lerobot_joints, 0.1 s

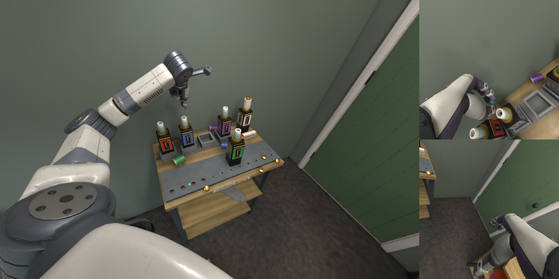R joints -1 142 -33 122 -31 7 162, 427 -456 270, 0 0 -100, 100 0 0, 96, tips 15 -12 123, 21 106 124, 4 106 125, -13 107 122, -28 104 102. L joints 60 62 -41 101 42 -103 68, 568 459 288, 1 1 -100, -65 -76 -1, 7, tips 15 -33 124, 24 -54 125, 6 -56 125, -10 -40 63, -21 -39 57. Torso joints 727. Base. Head 32 44. Camera 119 43 643, 61 38 -69, 53 -85 0
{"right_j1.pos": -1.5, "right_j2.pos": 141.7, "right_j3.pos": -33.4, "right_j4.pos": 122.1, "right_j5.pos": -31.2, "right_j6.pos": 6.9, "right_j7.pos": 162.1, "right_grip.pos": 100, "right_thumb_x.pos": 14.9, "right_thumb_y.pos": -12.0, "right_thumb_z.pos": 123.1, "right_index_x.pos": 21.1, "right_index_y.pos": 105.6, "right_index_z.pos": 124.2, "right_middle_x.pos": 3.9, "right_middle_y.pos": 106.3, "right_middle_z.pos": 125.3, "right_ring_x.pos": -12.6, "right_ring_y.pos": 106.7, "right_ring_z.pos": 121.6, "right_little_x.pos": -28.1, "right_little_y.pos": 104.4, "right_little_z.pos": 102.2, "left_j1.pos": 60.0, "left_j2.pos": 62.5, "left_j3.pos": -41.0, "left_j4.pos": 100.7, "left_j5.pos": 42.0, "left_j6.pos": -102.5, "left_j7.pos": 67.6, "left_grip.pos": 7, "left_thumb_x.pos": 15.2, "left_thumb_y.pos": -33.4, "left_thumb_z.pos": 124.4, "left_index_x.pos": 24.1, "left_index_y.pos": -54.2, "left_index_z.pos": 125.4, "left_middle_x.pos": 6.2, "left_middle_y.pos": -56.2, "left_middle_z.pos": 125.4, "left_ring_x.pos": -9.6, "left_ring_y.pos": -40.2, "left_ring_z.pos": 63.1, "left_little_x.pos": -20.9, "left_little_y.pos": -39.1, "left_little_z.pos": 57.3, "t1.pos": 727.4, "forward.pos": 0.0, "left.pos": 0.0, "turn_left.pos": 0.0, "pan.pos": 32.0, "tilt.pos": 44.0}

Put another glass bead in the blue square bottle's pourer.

{"right_j1.pos": -1.8, "right_j2.pos": 141.7, "right_j3.pos": -33.2, "right_j4.pos": 121.9, "right_j5.pos": -31.2, "right_j6.pos": 6.9, "right_j7.pos": 162.1, "right_grip.pos": 100, "right_thumb_x.pos": 14.9, "right_thumb_y.pos": -12.0, "right_thumb_z.pos": 123.1, "right_index_x.pos": 21.1, "right_index_y.pos": 105.6, "right_index_z.pos": 124.3, "right_middle_x.pos": 3.9, "right_middle_y.pos": 106.3, "right_middle_z.pos": 125.3, "right_ring_x.pos": -12.6, "right_ring_y.pos": 106.7, "right_ring_z.pos": 121.6, "right_little_x.pos": -28.1, "right_little_y.pos": 104.3, "right_little_z.pos": 102.2, "left_j1.pos": 54.8, "left_j2.pos": 68.0, "left_j3.pos": -40.1, "left_j4.pos": 104.9, "left_j5.pos": 46.6, "left_j6.pos": -94.6, "left_j7.pos": 63.9, "left_grip.pos": 0, "left_thumb_x.pos": 15.4, "left_thumb_y.pos": -36.1, "left_thumb_z.pos": 124.2, "left_index_x.pos": 23.3, "left_index_y.pos": -52.8, "left_index_z.pos": 124.9, "left_middle_x.pos": 6.2, "left_middle_y.pos": -55.7, "left_middle_z.pos": 124.6, "left_ring_x.pos": -9.7, "left_ring_y.pos": -40.3, "left_ring_z.pos": 62.8, "left_little_x.pos": -20.7, "left_little_y.pos": -39.1, "left_little_z.pos": 57.3, "t1.pos": 726.8, "forward.pos": 0.0, "left.pos": 0.0, "turn_left.pos": 0.0, "pan.pos": 32.0, "tilt.pos": 44.0}
